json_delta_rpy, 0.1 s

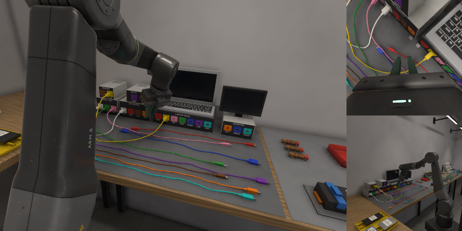R 589 211 86, 16 41 -90, 93 -38 0, 18. Base. Camera 27 -227 392, 79 46 -40, 53 -85 6

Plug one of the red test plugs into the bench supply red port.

{"arm": {"position": {"x": -1.9, "y": 3.2, "z": -0.8}, "rotation": {"roll": 0.0, "pitch": 0.0, "yaw": 3.9}}}
